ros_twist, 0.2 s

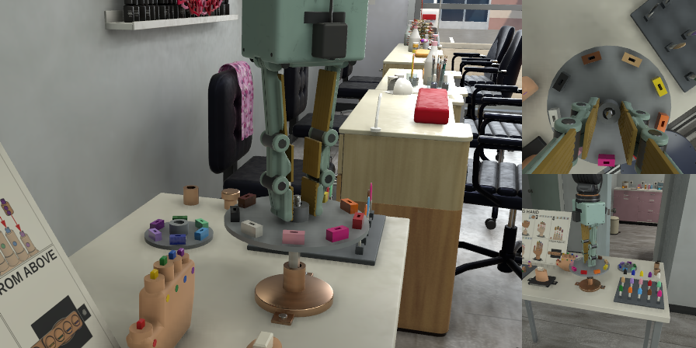R 660 -100 986, 0 0 -100, -70 -71 0, 29. Camera 515 586 1215, 26 -93 -28, -96 -27 2

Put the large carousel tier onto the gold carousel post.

twist: {linear: {x: 0.000, y: 0.002, z: -0.151}, angular: {x: 0.00, y: 0.00, z: 0.00}}
gripper: {position: 0.000}
